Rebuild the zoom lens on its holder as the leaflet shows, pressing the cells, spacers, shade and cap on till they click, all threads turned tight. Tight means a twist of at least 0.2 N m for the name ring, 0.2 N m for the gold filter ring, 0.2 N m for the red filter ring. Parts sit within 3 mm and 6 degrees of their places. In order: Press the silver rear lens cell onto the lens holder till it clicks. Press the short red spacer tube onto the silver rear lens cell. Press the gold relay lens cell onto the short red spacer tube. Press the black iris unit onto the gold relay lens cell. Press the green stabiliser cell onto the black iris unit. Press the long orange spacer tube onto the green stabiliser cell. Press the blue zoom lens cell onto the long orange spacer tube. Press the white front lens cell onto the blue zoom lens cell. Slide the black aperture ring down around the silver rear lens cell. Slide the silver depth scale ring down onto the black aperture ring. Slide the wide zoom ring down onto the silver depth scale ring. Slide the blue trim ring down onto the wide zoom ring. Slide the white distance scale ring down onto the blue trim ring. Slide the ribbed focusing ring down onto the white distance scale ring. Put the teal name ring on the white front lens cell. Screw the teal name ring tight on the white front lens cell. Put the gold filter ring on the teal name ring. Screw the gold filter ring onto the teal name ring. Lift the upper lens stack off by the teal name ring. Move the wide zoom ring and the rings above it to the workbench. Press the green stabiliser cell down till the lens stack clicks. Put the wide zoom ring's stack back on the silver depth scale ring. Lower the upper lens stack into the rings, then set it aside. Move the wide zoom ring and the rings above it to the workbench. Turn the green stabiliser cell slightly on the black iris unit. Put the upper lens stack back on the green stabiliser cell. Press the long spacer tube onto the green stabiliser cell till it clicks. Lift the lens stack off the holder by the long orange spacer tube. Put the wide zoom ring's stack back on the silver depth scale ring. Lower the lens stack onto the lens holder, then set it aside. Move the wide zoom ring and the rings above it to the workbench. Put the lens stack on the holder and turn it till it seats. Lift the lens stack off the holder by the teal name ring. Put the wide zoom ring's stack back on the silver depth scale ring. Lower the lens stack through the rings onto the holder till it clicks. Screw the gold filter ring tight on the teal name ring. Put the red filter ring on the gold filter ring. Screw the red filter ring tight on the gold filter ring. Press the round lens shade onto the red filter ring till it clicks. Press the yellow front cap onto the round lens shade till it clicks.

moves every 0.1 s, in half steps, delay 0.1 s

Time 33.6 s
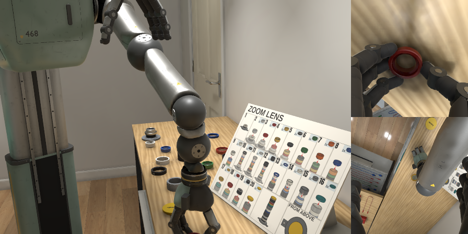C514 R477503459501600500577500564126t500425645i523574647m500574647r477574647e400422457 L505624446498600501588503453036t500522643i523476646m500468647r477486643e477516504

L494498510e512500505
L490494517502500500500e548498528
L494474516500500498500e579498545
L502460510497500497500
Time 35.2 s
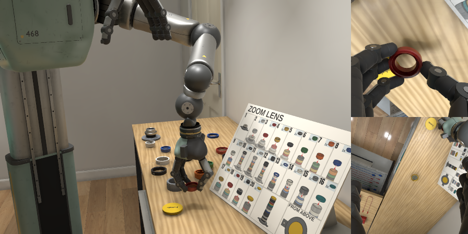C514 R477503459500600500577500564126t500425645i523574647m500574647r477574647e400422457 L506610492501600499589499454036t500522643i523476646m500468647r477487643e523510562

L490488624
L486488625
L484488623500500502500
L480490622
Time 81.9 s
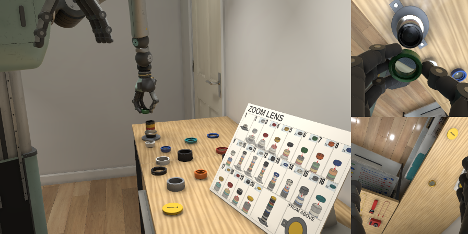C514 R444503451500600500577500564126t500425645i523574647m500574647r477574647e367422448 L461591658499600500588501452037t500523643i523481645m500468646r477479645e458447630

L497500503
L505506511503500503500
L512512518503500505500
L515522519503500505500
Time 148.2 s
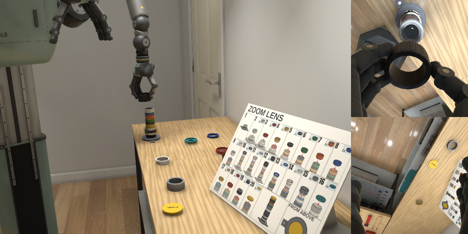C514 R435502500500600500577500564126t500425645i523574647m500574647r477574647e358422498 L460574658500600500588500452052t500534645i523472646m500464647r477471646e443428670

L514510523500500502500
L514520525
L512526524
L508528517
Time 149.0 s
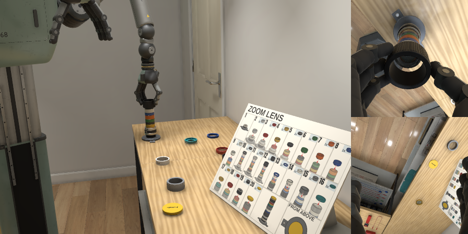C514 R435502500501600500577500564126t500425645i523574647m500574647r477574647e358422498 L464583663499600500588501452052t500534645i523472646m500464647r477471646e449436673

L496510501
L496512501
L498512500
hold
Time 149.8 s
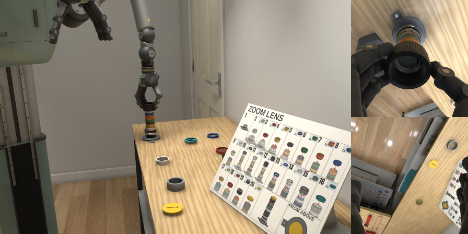C514 R435502500501600500577500564126t500425645i523574647m500574647r477574647e358422498 L464587663499600500588501452052t500534645i523471646m500464647r477471646e451439674

L498532500
L498536500
L498540500
L496542501
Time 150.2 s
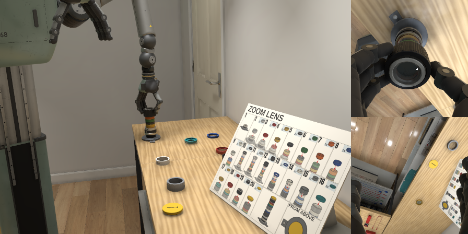C514 R435502500501600500577500564126t500425645i523574647m500574647r477574647e358422498 L464594663499600500588501452052t500534645i523471646m500464647r477471646e455446674

L496540501i500503499r500505498
L498536499
L498532499
L496526501t500493499i500502500m500509499r500503499
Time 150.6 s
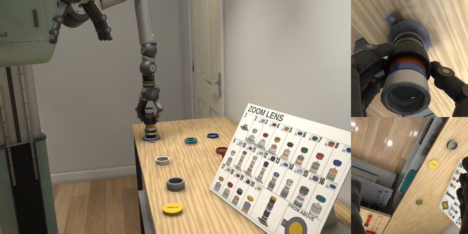C514 R435502500501600500577500564126t500425645i523574647m500574647r477574647e358422498 L464603663499600500588501452052t500534645i523472646m500464647r477471646e459455675

L496514501t500498500i500501500m500503500r500501500
Lt500501500i500499500m500499500r500500501
Lr500499500
Li500498500m500499500r500499500
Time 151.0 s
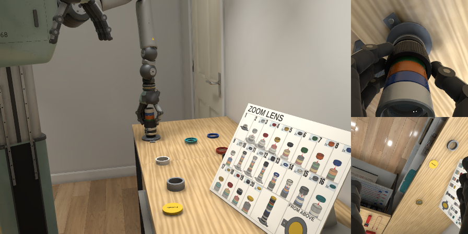C514 R435502500501600500577500564126t500425645i523574647m500574647r477574647e358422498 L464606663499600500588501452055t500535645i523471646m500462647r477470646e460458675

Lt500501500m500499500r500499500
Lt500503500i500497500m500497500r500497500
Lt500505500i500496500m500496500r500495500
Lt500503500i500496500m500497500r500496500
Li500495500m500499500r500495500
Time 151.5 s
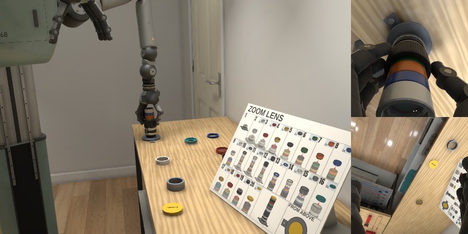C514 R435502500501600500577500564126t500425645i523574647m500574647r477574647e358422498 L464606663499600500588501452060t500537645i523468646m500460647r477468646e460458675

L498492500t500501500i500495501
L498462500t500504500i500492501m500497500r500493501
L498428500500500498500t500507500i500491501m500494500r500492501
L504400499i500493500m500496500e454410497
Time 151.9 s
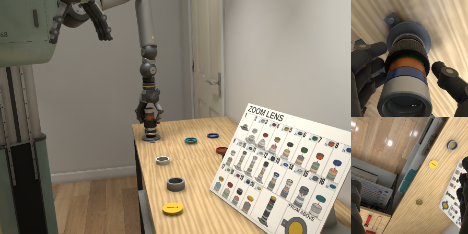C514 R435503500500600500577500564126t500425645i523574647m500574647r477574647e358422498 L465603663499600500588501452063t500540645i523462647m500459647r477462646e459455675

L520388497r500496500e445404493
L549400497m500501500
L579428496
L606464495t500501500
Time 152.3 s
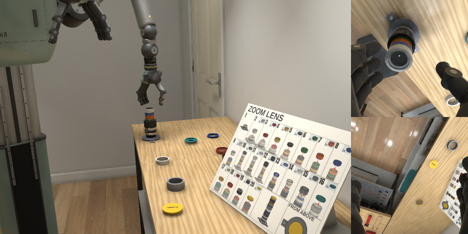C514 R435502500501600500577500564126t500425645i523574647m500574647r477574647e358422497 L468583663500600500588500452072t500545645i523456647m500455647r477456647e449436673

L618500497
L614534496
L604556496
L598566495
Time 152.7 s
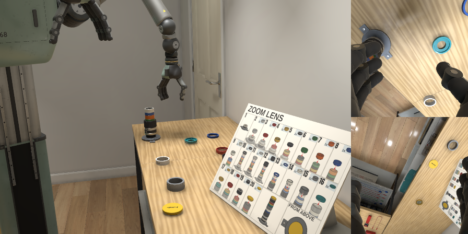C514 R435503500501600500577500564126t500425645i523574647m500574647r477574647e358422498 L492578662500600500588500452072t500546645i523456647m500456647r477456647e455442671

L593568494
L595570494501502496500
L597572493
L585564494
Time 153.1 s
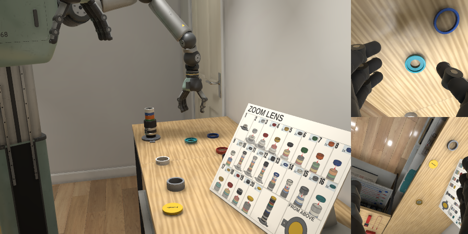C514 R435502500501600500577500564126t500425645i523574647m500574647r477574647e358422497 L517595660500600499588500452072t500546645i523456647m500456647r477456647e467465670

L573556497501500498500
L557552499
L530552497
L511542495
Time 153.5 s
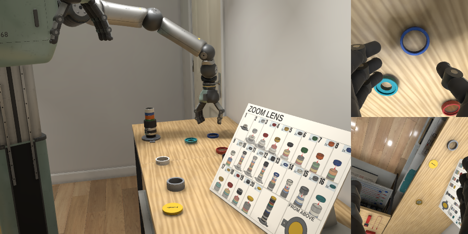C514 R436503500501600500577500564126t500425645i523574647m500574647r477574647e358422497 L534609660500600499588500452072t500546645i523456647m500456647r477456647e471494665

L501518498
L498500500
hold
hold
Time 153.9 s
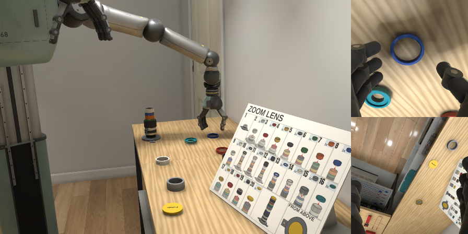C514 R435502500501600500577500564126t500425645i523574647m500574647r477574647e358422497 L536615659500600500588500452072t500546645i523456647m500456647r477456647e472503660

hold
L497524505500500502500t500499500i500501500m500501500r500501500
L497548507503500505500t500498500
L498544500t500494500i500503500m500502500r500503500
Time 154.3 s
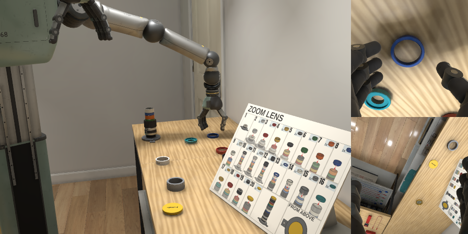C514 R435502500501600500577500564126t500425645i523574647m500574647r477574647e358422497 L536615660500600500588500452072t500546645i523456647m500456647r477456647e472506658

L499522496t500497500m500502500e511526450
L496506499t500497500i500505500m500505500r500504500e503506485
Lt500496500i500503500m500503500e500504492
Lt500492500i500505500m500505500r500505500
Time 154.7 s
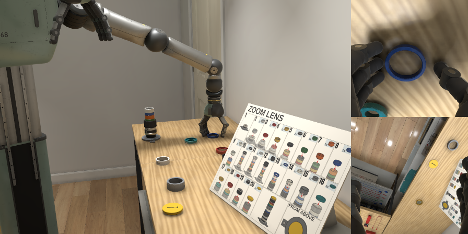C514 R435503499500600500577500564126t500425645i523574647m500574647r477574647e358422497 L537623660498600501588503452066t500542645i523459647m500458647r477458647e475513647

Lt500491499m500504499
Lt500489498i500506499m500506499r500506499
Lt500489498i500506499m500506499r500506499
Lt500489498i500507499m500506499r500507499
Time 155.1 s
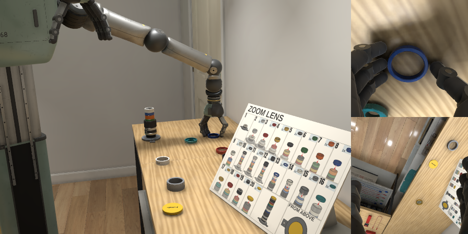C514 R435502500501600500577500564126t500425645i523574647m500574647r477574647e358422497 L537624661498600501588502452055t500535644i523463646m500463646r477463647e475513647

Lt500491499i500506500m500507500r500506500
Lt500491499i500505500m500509499r500505500
Lm500511499r500504500
Lt500491499i500503500
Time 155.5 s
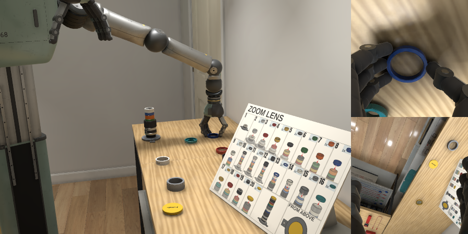C514 R435502500501600500577500564126t500425645i523574647m500574647r477574647e358422497 L537624661498600501588502452050t500531644i523471646m500463646r477469646e475513647

Lm500511499
L490496500t500490499m500511499r500504500
L487478499500500498500
L487454497497500497500
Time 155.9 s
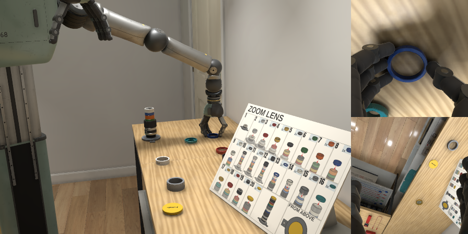C514 R435502500501600500577500564126t500425645i523574647m500574647r477574647e358422497 L537624661498600501588502452050t500531644i523473646m500464647r477470646e475513647

L480440494
L462446478
L449454467
L441456460
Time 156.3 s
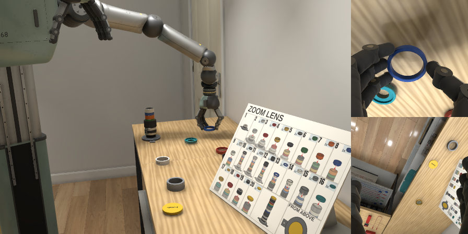C514 R435502500500600500577500564126t500425645i523574647m500574647r477574647e358422497 L533614659500600500588500452050t500531645i523473646m500464647r477470647e471498664

L429450453
L412446451
L403442457
L399438466e489398490
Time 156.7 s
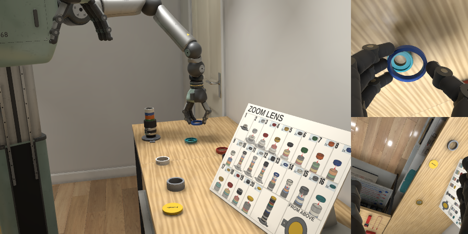C514 R435503500500600500577500564126t500425645i523574647m500574647r477574647e358422497 L516602647500600501588500452050t500531645i523473646m500464647r477470647e470475668

L400438478
L399438489
L402438501
L401442515
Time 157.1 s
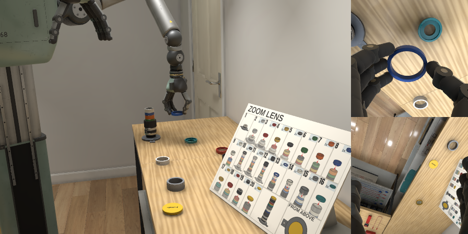C514 R435502500500600500577500564126t500425645i523574647m500574647r477574647e358422497 L494588643501600500588500452050t500531645i523473646m500464647r477470647e465452666

L402450527
L402458536498498500500
L406468545
L415478547
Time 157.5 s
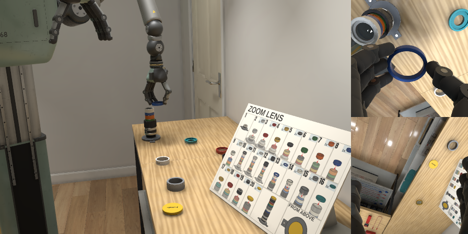C514 R435502500500600500577500564126t500425645i523574647m500574647r477574647e358422498 L473578650501600500588499452050t500531645i523473646m500464647r477470647e456435665

L433486539
L453490526
L475494514
L491498504
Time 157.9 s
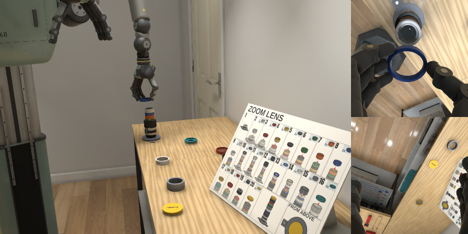C514 R435502500501600500577500564126t500425645i523574647m500574647r477574647e358422498 L461576657500600500588499452050t500531645i523473646m500464647r477470647e449428666

hold
hold
L505504513503500505500
L514512525504500507500
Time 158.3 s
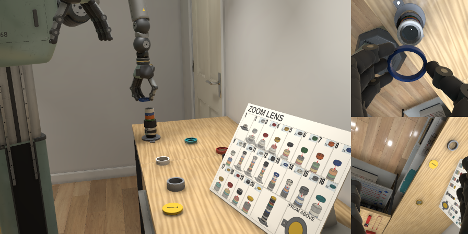C514 R435503500500600500577500564126t500425645i523574647m500574647r477574647e358422498 L460576657500600500588500452050t500531645i523473646m500464647r477470647e449428666

L517520527503500505500
L514526523
L508528517
L502526510
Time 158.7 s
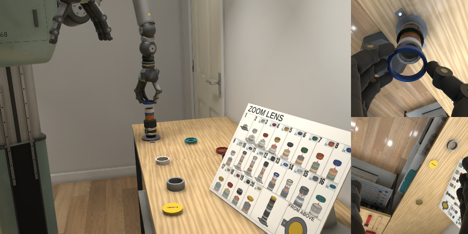C514 R435503500501600500577500564126t500425645i523574647m500574647r477574647e358422498 L464581663496600502588505452050t500531645i523473646m500464647r477470647e453433666

L497522503
L496516501
L498510500
L498510500
